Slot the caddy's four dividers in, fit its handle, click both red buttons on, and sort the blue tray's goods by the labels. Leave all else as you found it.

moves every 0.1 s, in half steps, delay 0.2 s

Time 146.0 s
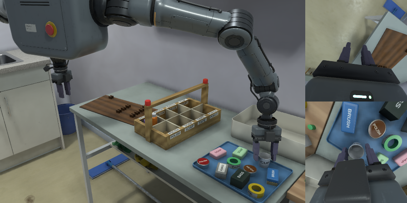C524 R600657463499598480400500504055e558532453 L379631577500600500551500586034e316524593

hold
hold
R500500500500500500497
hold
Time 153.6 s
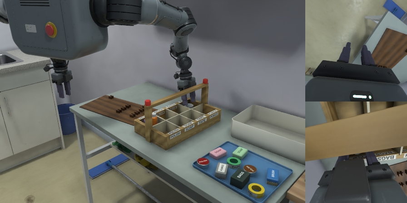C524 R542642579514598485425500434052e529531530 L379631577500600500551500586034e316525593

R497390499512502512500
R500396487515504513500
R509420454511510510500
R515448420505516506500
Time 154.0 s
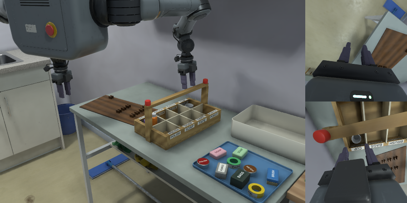C524 R542619579506600494424501435052e542515518 L379631577500600500551500586034e316525593

R518476397499522503500
R522496390496524502500
R529508392496524500500
R536516393495524498500
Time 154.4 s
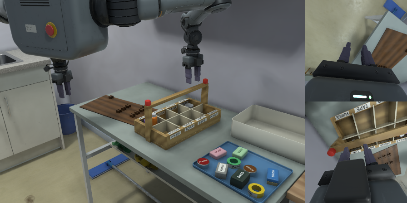C524 R546612558503600495415500447045e555511497 L379631577500600500551501586034e316525593

R542524396496524500500
R547530403496524500500
R551532406496524500500
R552532405496524500500
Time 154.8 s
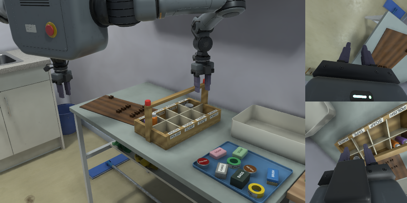C524 R555617536502600491407499464045e560513478 L379631577500600500551500586034e316525593

R552532403496524500500
R551532406497524499500
R552532405497524499500
R552532405496524500500
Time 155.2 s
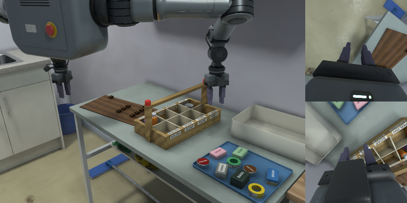C524 R566624515501599488402499482045e560517461 L379631577500600500551500586034e316525593

R551532406496524500500
R551532406496524500500e493502457
R552532407496524500500e491502462
R552532407496524500500e490512465
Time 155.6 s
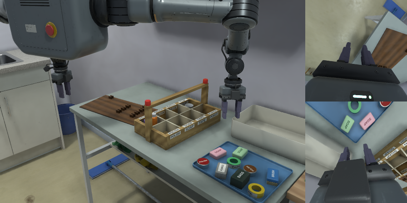C524 R578631494498599485400498500045e559518449 L379631577500600500551500586034e316524593

R552532405496524500500
R552532405496524497500
R552532407496522497500
R551532406496524500500
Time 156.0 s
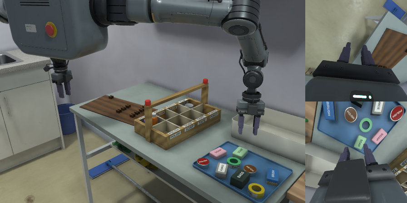C524 R589638473495598483402499519045e557521442 L379631577500600500551500586034e316524593

R549530411496524500500
R546528419497520499500
R533520438497514499500
R521512459497510499500
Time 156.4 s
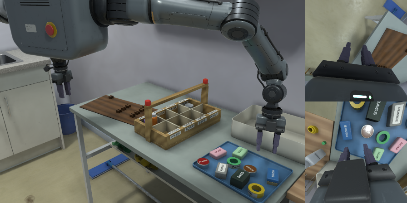C524 R600645454492598481407499535045e557525444 L379631577500600500551500586034e317524593

R510506484
R503502496
hold
hold
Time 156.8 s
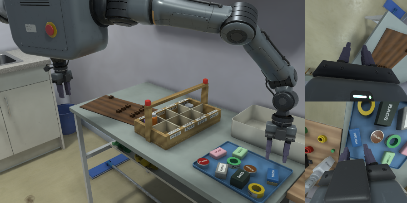C524 R603647448491598481408500540045e557526445 L379631577500600500551500586034e317524593

hold
hold
hold
R497508493
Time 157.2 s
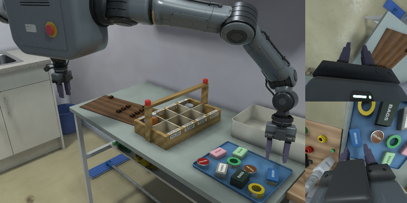C524 R603647448492598480408500540045e557526445 L379631577500600500551500586034e317524593

R493520486
R487536477502502499500
R486548476
R492548484
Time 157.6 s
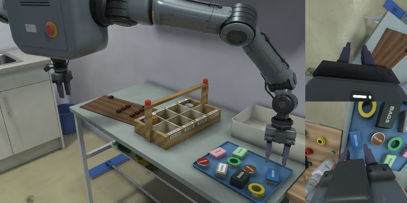C524 R601651445492598481408500540045e557528445 L379631577500600500551500586034e317524593

R498542496
R501528502
R500514500
hold
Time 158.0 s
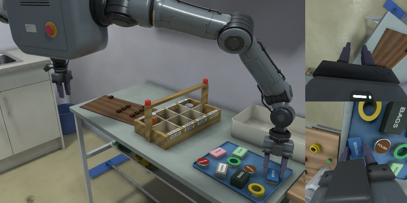C524 R600660443492598481408500540045e556534448 L379631577500600500551500586034e317524593

hold
R500500500500500500487
hold
hold
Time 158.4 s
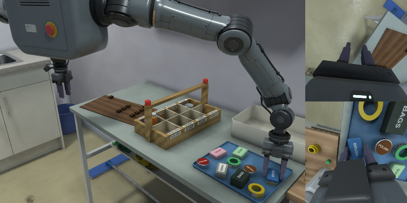C524 R600660443492598481408500540045e556535449 L379631577500600500551500586034e317524593

hold
hold
hold
R500484500500500500493
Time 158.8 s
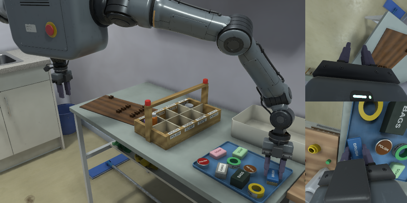C524 R600661443492598481408500540037e556535449 L379631577500600500551500586034e317524593

R500462500
R502434499500500500504
R498412501
R488402512501496502500
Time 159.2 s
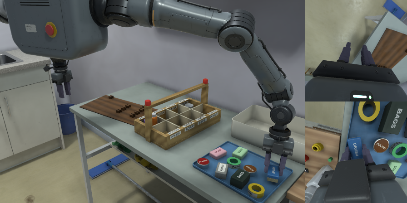C524 R600652443492598481408500540037e556528443 L379631577500600500551500586034e317524593

R473406528501490502500
R453432555501484502500
R436458576503478501500
R425472586503474501500
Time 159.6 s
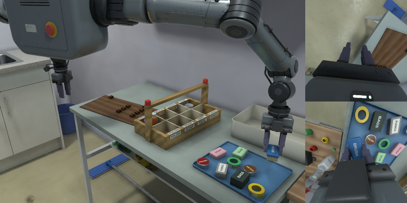C524 R595633450493598482406500534037e552519429 L379631576500600499551501586034e317524593

R425474586504474503500
R427476585505474502500
R426476588504474500500
R426476588504474500500
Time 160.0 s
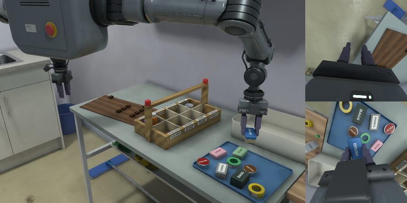C524 R579627468497599484401499514037e551517427 L379631577500600500551501586034e317524593

R427474585504474503500
R427474585504476503500
R426474588504476500500
R425476586504474500500e522502560
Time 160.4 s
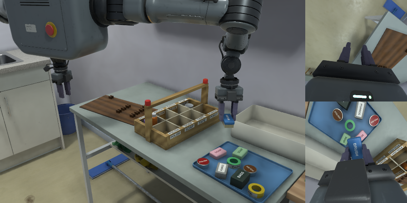C524 R562622487499599486400498495037e554518434 L379631577500600500551501586034e317524593

R427476585504474500500e522498569
R430474586504474500500
R427474585504474503500
R425474586504474503500e514486600
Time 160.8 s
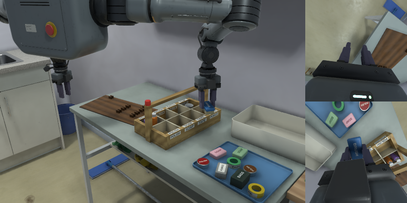C524 R546616506502599490403500475037e559518448 L379631577500600500551501586034e317524593

R426476588504474500500e510468610
R426478588504474500500e499460615
R425480586504476503500e490464615
R425486586504476503500e480480613
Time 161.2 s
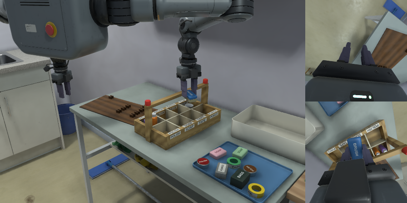C524 R530611525503600493410500456037e560513472 L379631577500600500551500586034e317525593

R425496586504474503500e475494607
R426514583503474501500
R434534575499478498500
R457570549492486493500
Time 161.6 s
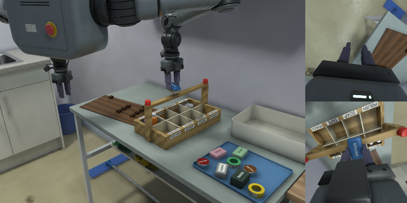C524 R514610544503600495420500440037e555511497 L379631577500600500551501586034e317524593

R483598519488494488500
R496606502488498488500
R501600497489498490500
R504574498493500494500
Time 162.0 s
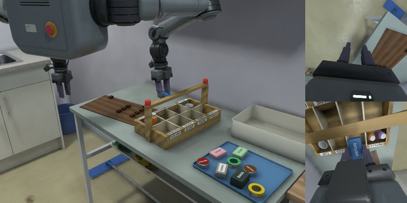C524 R507629550511599488425500434037e544522515 L379631577500600500551501586034e317524593

R502546499498500496500
R504522498
hold
hold
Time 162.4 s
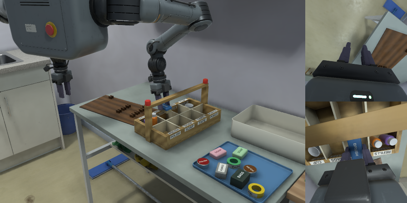C524 R508641550514598485425500434037e540529519 L379631577500600500551500586034e317524593

hold
R500500500
hold
hold
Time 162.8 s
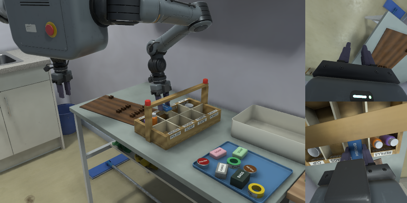C524 R508641550514598485425500434037e540529519 L379631577500600500551500586034e317524593

R501512497
R505526496e496508502
R503542496
R502552499
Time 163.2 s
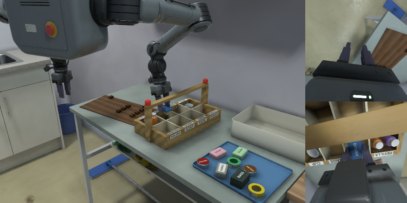C524 R508644549514598484425500434037e539531519 L379631577500600500551500586034e317524593

R500558500
R500554500
R499536498
R500518500501500502510
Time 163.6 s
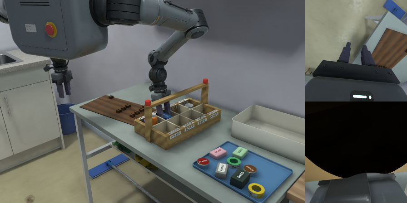C524 R509656549514598484425500434037e536538520 L379631577500600500551501586034e317524593

R501506502501502502508
hold
hold
hold
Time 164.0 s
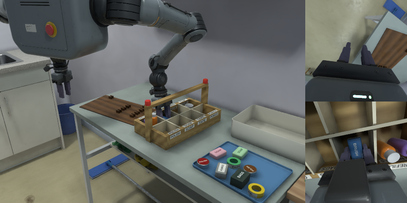C524 R509658549513598485424500435047e535539520 L379631577500600500551500586034e317524593

hold
R500500500
hold
hold
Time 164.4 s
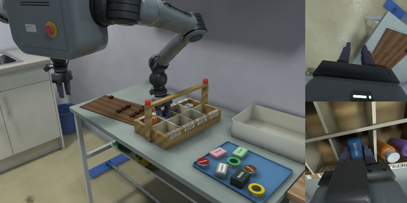C524 R508658549513598485424500435045e535539520 L379631577500600500551500586034e317524593

R500482500
R500462500
R501436502
R500418500
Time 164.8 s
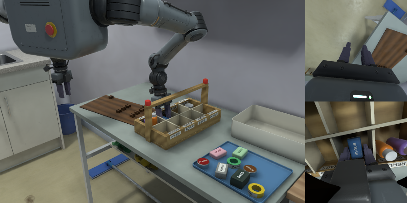C524 R508654549513598485424500435045e537537520 L379631577500600500551500586034e317524593

R496404506502500504500
R492396511505500506500
R494388505511500510500
R503390492514502511506e551430434
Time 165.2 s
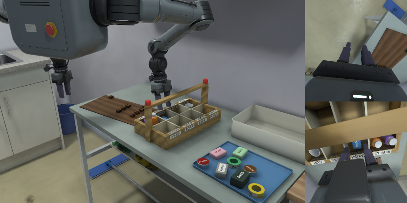C524 R507633551511599487424500435045e543525516 L379631577500600500551500586034e316524593

R521408459511512510500e555442415
R534434431508524507500
R543468407502534504500
R551494397497538499500
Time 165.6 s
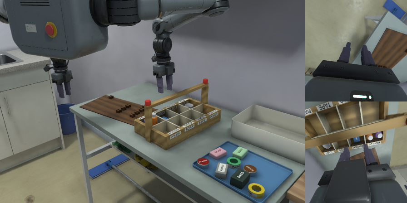C524 R511613543503600496419500442051e554513498 L379631577500600500551500586034e316524593

R555512395495538498500
R557522396494538501500
R560532401494538501500
R561538405494538501500e501508389
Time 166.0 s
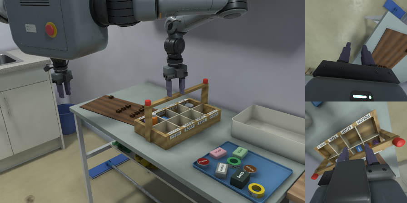C524 R523614520502600493405499467051e560514472 L379631577500600500551500586034e316524593

R562538407496538500500
R562538407496538500500
R563540404494538501500
R562540407494536501500
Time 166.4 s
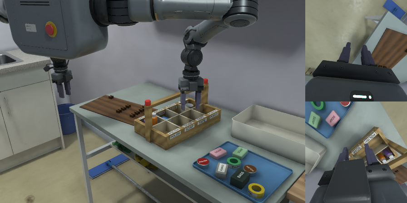C524 R537623499498599489400498496051e559517448 L379631577500600500551500586034e317524593

R562538407496536500500
R560538408496538500500
R561538405496538500500
R563538409496538500500
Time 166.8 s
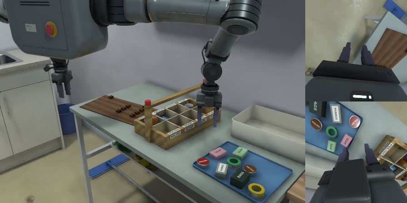C524 R550631479494599486403497525051e553518430 L379631577500600500551501586034e317524593

R561538409496538500500
R561538409496536500500
R559536410496536500500
R556534416496534500500
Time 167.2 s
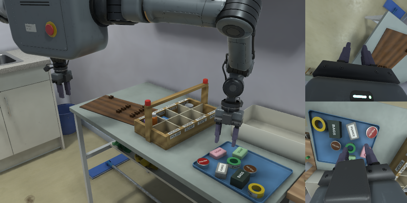C524 R564640458489598485414498551051e549518423 L379631577500600500551500586034e317524593

R542526438496524500500
R526516461497516499500
R512508483
hold
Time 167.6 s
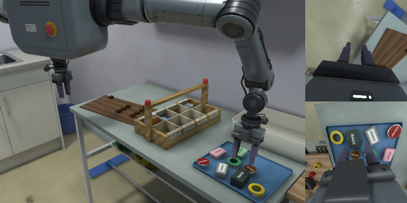C524 R574646444486598485426500567051e550519424 L379631577500600500551500586034e317524593

hold
hold
hold
hold
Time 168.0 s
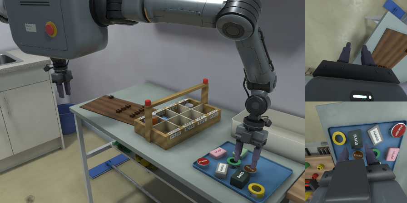C524 R574646444486598485427500568051e550519425 L379631577500600500551500586034e317524593

hold
R493508494
R487520486
R482538480
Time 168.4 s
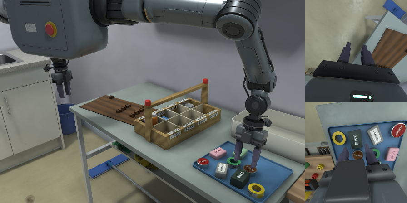C524 R573647443486598485427500568051e550519425 L379631577500600500551500586034e317524593

R479550479
R486550489
R495542498e508522527
R500528500e506520517
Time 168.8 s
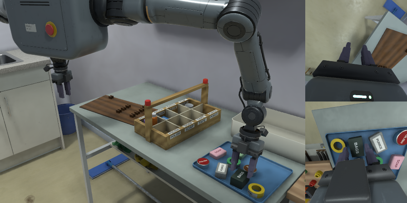C524 R570656440486598485427500568051e552521429 L379631577500600500551501586034e317524593

R499514498e501512506
R502506499
hold
R501500502
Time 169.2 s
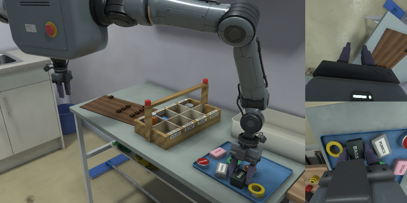C524 R570661439486598484427500568051e553524432 L379631577500600500551500586034e317524593

R501498502500500500497
R500498500500500500496
hold
hold
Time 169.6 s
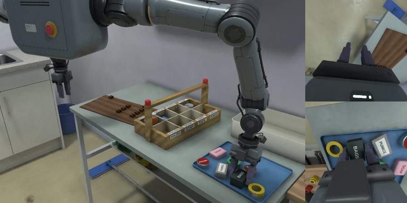C524 R570660440486598485427500568051e553524432 L379631577500600500551500586034e317524593

hold
R500500500500500500497
hold
R500500500500500500497
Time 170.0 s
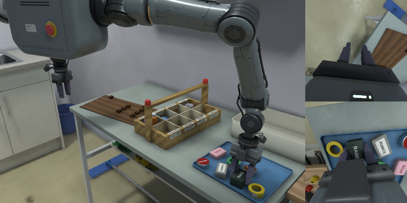C524 R570660440486598485427500568044e553524432 L379631577500600500551500586034e317524593

hold
hold
hold
hold
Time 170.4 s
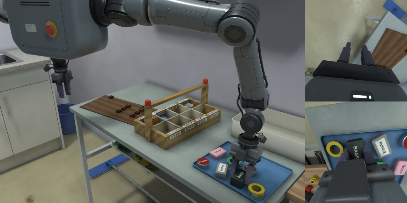C524 R570660440486598485427500568043e553524432 L379631577500600500551500586034e317524593

R500484500
R500460500
R502432499
R499408503
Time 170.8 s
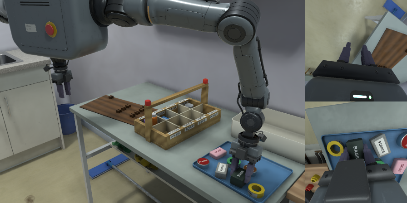C524 R570656440486598485427500568043e552522429 L379631577500600500551500586034e317524593

R491400519500494500500
R481406540503486501500
R467432571503476501500
R458456595504468500500
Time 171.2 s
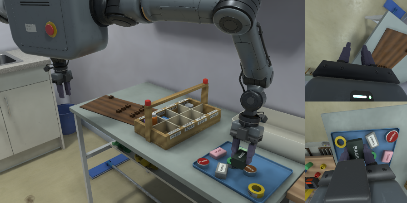C524 R568636444487598485423500564043e545513416 L379631577500600500551501586034e317524593

R453468608504464500500
R453472606504464500500
R453472606504464500500
R453472606504464500500
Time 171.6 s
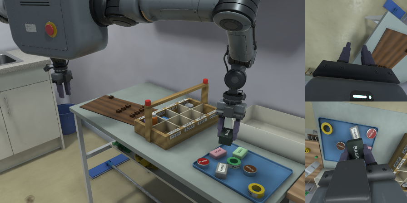C524 R558627465492599485409499542043e548514420 L379631577500600500551500586034e317524593

R453472606504464500500
R452470604504464500500
R453470606504464500500e533518580
R454472605504464500500
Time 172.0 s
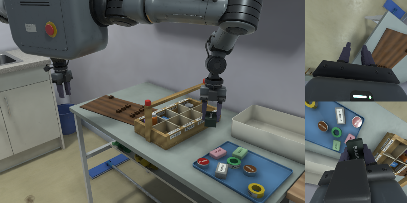C524 R548621489496599487401498516043e554519433 L379631577500600500551500586034e317524593

R454470605504464500500
R450472605504464500500e521500605
R451472607506464499500e515476617
R455470607506464499500e507456623
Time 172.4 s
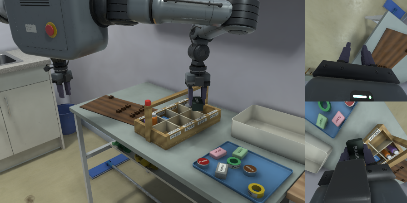C524 R537615512499599490401498488043e560521455 L379631577500600500551500586034e317525593

R461474609504464500500e495444626 Le501496502
R468482610504464500500e485452620
R477490615504464500500
R482498617504464503500
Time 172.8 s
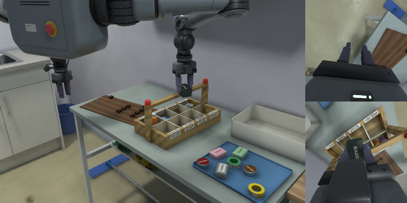C524 R528609536502600494408500461043e559510482 L379631577500600500551501586034e317524593

R485512615501466502500
R491528604499468498500
R497566568493478494500
R501598530488490488500
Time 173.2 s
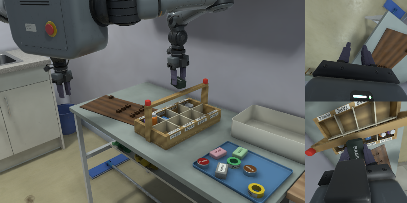C524 R525612561503600495421500438043e551511505 L379631577500600500551500586034e317524593

R504612503487496486500
R505604496488498488500
R506580493492500493500
R503550496
